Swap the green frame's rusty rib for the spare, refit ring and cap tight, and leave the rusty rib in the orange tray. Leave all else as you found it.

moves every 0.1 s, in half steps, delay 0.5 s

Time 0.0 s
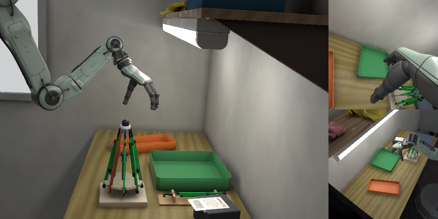C513 R480587649500600500594500467115t519487648i527625649m505626650r484626645e393577611

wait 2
Ri501500500m501500500r500488501
Ri502500500m502500500r500451492
Ri503500500m502500500r502430465
Rm502500500r503443438
Rr503475446
hold
Rr500500492
Ri500499500
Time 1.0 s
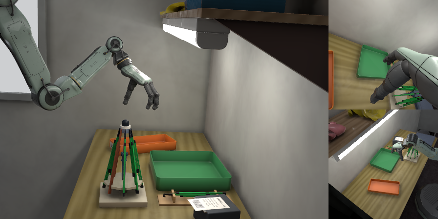C513 R480587649500600500594500467115t519487648i529625649m507626650r483589642e393577611

R504494501t500504501i500494501m500496500
R512482503t500507501i500491501m500493500
R525466503t500509501i500489500m500490500
R535452504t500510500i500490500m500490500
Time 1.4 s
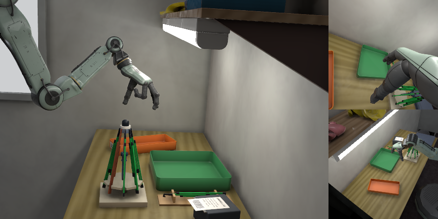C513 R480587649500600500594500467115t519487647i530625649m508626650r486549581e393577611

R541446505t500510500i500490500m500489500
R543444505t500510500i500490500m500489500
R535452504t500510500i500490500m500489500
R525464503t500511500i500490500m500490500
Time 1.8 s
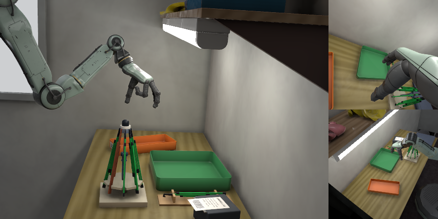C513 R482585650500600500594500467106t520493649i530617650m508620650r486549580e394576612

R514480502t500511500i500489500m500490500
R506492499t500510500i500489500m500490500
Rt500510500i500489500m500489500
Rt500509500i500495500m500489500
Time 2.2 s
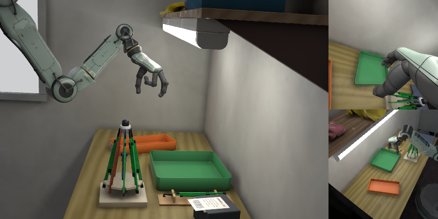C513 R491573651500600500594500467080t520505649i530603650m508606650r486549580e404570617

Rt500508500i500496500m500495500
Rt500503500m500497500
Rt500499500i500499500
Rt500504499i500497499m500496499r500500499 B498500495
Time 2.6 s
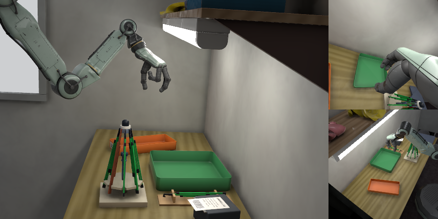C513 R493569651500600500594500467053t520519649i530589650m508593650r486549580e409567619

Rt500501500i501500500m500499500r500500499 B494500486
Rt500503500i500499500m500499500 B489500476
Rt500501500i500501500m500501500r500500501 B485500468
Ri500501500 B481501460
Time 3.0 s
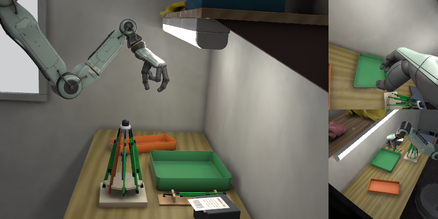C513 R493569651500600500594500467038t520527649i530584650m508585650r486549580e409567619

R498498498 B478501452
R500500498t500499500 B475501447
B473501442
B472502438
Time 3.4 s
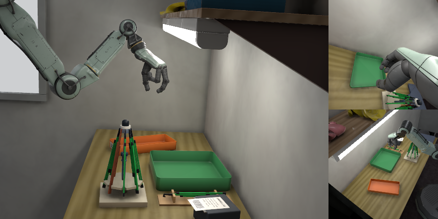C513 R493569644500600500593500462035t520529649i531583650m508583650r486549579e407567618

B471502436
R500498498 B471502438
B471502440
B472502442
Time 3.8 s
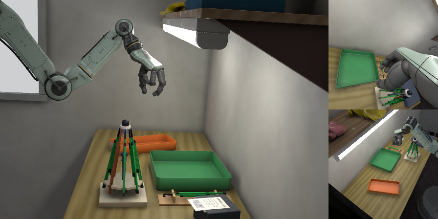C513 R490569625500600500586500448036t520529648i531584650m508583649r486549580e402567612

B474501446
B477501451
B480501456
R502502500 B484501464
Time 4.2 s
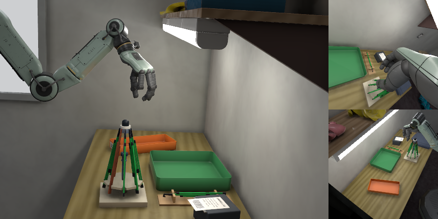C513 R481569600500600500574500432036t520528648i531584650m508583649r486549580e393567605

B488501473
R502502502 B492501482
R502500504 B496501492
R500500502
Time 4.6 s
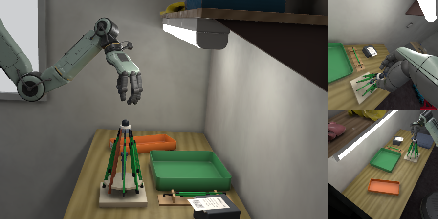C513 R470569582500600500562500421036t520528648i531584650m508583649r486549580e383567601

hold
hold
hold
hold
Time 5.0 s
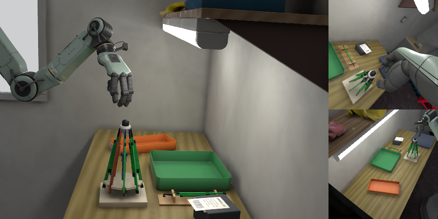C513 R465569575500600500556500417036t520528648i531584650m508583649r486549580e379567599

hold
hold
R506506497500510500500 B500500500
R513512494500522500500
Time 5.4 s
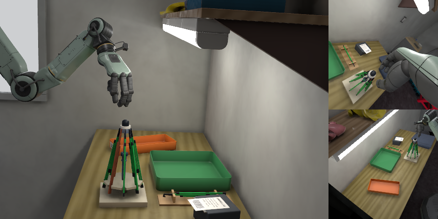C513 R465569575500600500556500417036t520528648i531584650m508583649r486549580e378567600

R523518491500534500500
R527522491500542500500
R523520493500538500500
R515516494500528500500
R508506497
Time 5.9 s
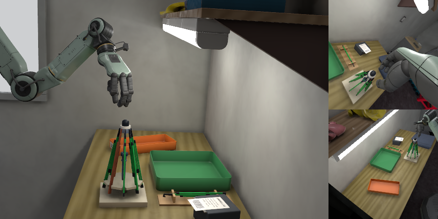C513 R465570575500600500553500415036t520528648i531584650m508583649r486549580e379567600

R502500498498504500500
hold
hold
R500512502500502500500
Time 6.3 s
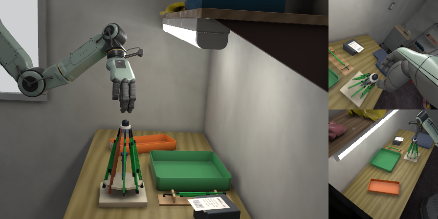C513 R471574573500600500528500404036t520528648i531584650m508583649r486549580e385562601

R498526500500508500500
R498534500500512500500
R498536500500514498500t500501500i500498500m500499500
R498534500500514500500t500505500i500495500m500495500
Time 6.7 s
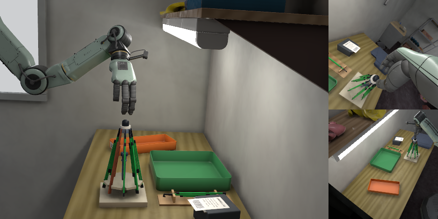C513 R472575572500600500521500402036t520528648i531584650m508583649r486549580e387561601

R498528500500510500500t500508500i500492500m500492500
R500514500500506500500t500510500i500495500m500490500
Rt500503500i500495500m500496500
Rt500503500i500495500m500501500
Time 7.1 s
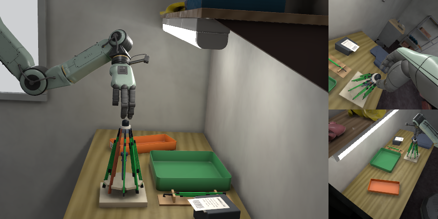C513 R472580572500600500516500401036t520528648i531584650m508583649r486549580e386561602

Rt500503499i500498499m500498499r500500499
Rt501513496i499495498m500493497r500500497
Rt501513496i499495498r500500496
Rt501514496i499493498m500493498r500500496
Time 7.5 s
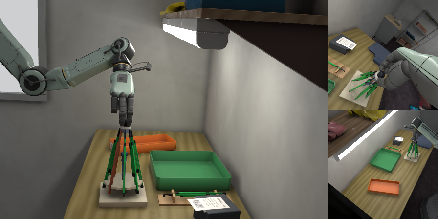C513 R471586572500600500508500400021t520536649i531577650m508576650r486549580e385562602

Rt501514495m500492497r500500497
Rt501515495i499492497m499491497r500500497
Rr500500497
R500500500500494500500i498492498r500501497
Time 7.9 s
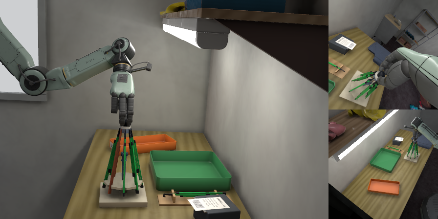C513 R471586572500600500508500400017t520539648i531575650m508574649r486549578e386561602

R500498500500470500500m500492497r500501497
R498498500502442500500
R498500500502430498500r500501497
R500500500500428498500
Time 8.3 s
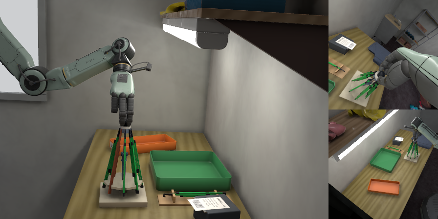C513 R471586572500600500508500400016t520539648i531574649m508574649r487549574e385562602

R500500500500430500500t498518495i499490497m500492497r500501498
R500500500500436500500t499520493i499489496m500491496r500501499
R500500500500460498500t499523492i498488496m500490496
Ri498489496
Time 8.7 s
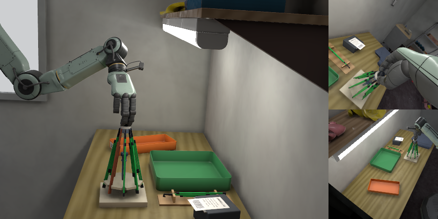C513 R471586572499600500537500407015t522539648i530575650m507573649r486550570e381565601

Rt500520493i498491497m500491496
R500500500t500515495i499493498m500493497
R500500500502496500500t500513496i499494498
R498500500502466502500t500511497i499495499m500494498
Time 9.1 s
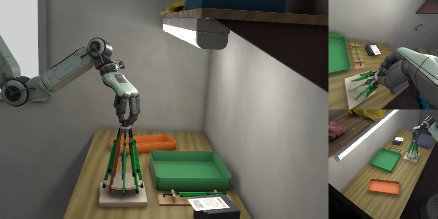C513 R471586572500600499577500436015t521539648i531573649m508573649r486551568e372571596

R498500498500436502500t499508498i499496499m500495498
R498500498500424500500
R498502498502422500500t499509497
R500502498502422500500t500510497
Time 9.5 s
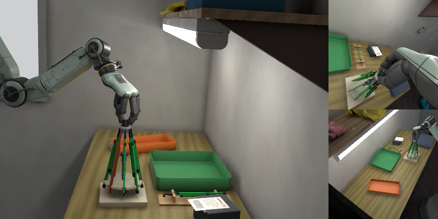C513 R471586572500600499579499438015t520539648i531573650m508574650r486551568e370572596

R500500498502422500500
R500500498500418500500t500509498
R500502498500418500500
R500500498502418502500
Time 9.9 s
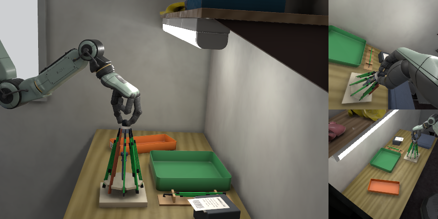C513 R471586572500600499598500481016t520539648i531574650m508574650r486551568e369572591

R500500498502416502500
R502502498502416502500
R502500498500418500500
R500500498500432500500
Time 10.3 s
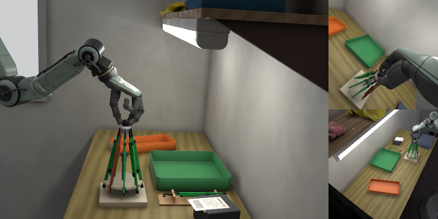C513 R471586572500600499591500541016t520538648i531574650m508574649r486551568e373569583

R500500500500464502500
hold
hold
R500500500500502500500t499506498i499497499m500497499
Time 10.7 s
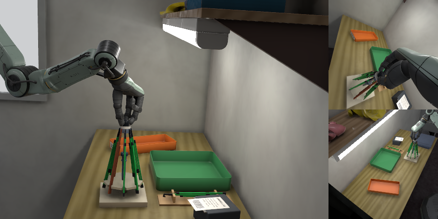C513 R471586572500600500548500588016t520538648i531574650m508574649r486551568e384558575

Rt500502500i500499500m500499500
Rt501500500i500501500m500501500
Rt500499500
R504502503500506500500i500501500
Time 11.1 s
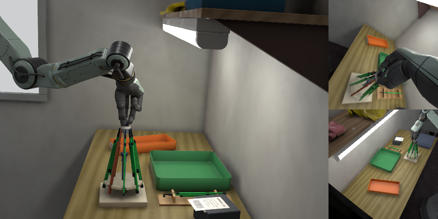C513 R471586572500600500526500596016t520538648i531574650m508574649r486551568e391550572

R507500507500512500500t500499500i500501500m500501500
R511500509500518500500t500498500i500503500m500503500
R513500508500522500500t499498500i500504500m500504500
R515500504500528500500t498500499
R516502500500532500500i500501500
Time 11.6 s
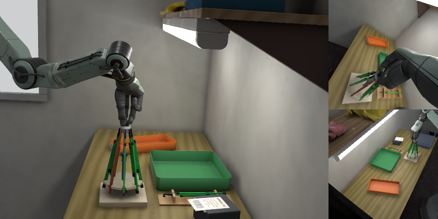C513 R471585572500600500527500596019t521537649i531575650m508575650r486551568e391550572

R516502498500534500500
R516500498500536498500t499505499
R514500500500538498500t499506499
R512500501500536498500
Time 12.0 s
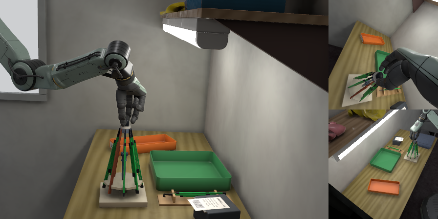C513 R473585573500600500539500592028t521531649i531578650m508578650r486551568e390552573

R512500501500536500500t501507499
R512502501500536500500
R512500501500536498500t503507499
R510500501500536498500t504505499
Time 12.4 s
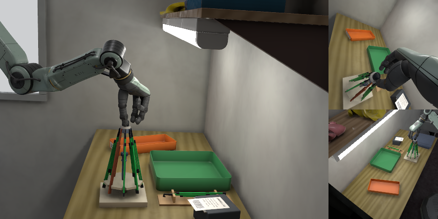C513 R476585572499600500559500581031t520529649i531579650m508579650r486551568e387556575

R508500501500538500500t504504499
R506500501500538500500t504503499
R504500501500536500500
R504500501500536500500t504499500
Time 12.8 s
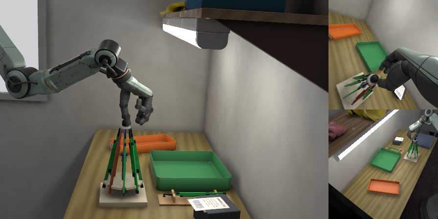C513 R479585572500600500581500559027t517532648i531579650m508579650r486551568e383560578

R502500500498536500500t502498501
R502500500498538500500t501496501
R500500500500538500500
R498502500500536500500t500496501
